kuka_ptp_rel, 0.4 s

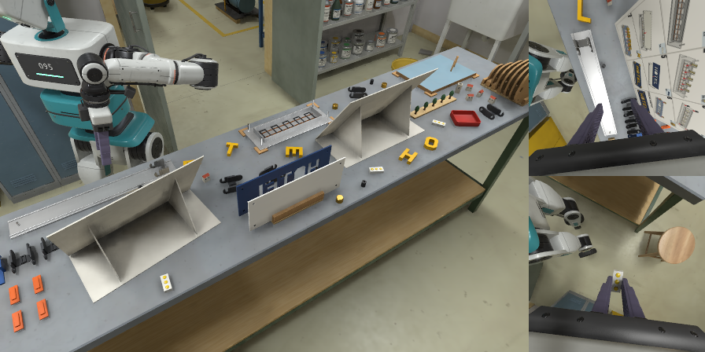R joints 116 86 -110 138 -85 93 -11, 290 -328 113, 0 0 -100, 89 -46 0, 21. L joints 120 75 -93 120 -69 96 1, 374 295 242, 14 -15 -98, 74 67 0, 64. Torso joints 380. Base. Camera 1028 927 940, -68 -16 -71, -23 97 -1

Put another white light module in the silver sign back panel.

R: PTP_REL {A1 0.03, A2 -0.01, A3 0.02, A4 0.07, A5 0.02, A6 0.03, A7 0.08}
R: GRIP(0.0)
L: PTP_REL {A1 0.02, A2 0.09, A3 0.01, A4 0.04, A5 0.01, A6 0.01, A7 -0.03}
SET_base({forward 20.0, left -1.8, turn_left -6.74})
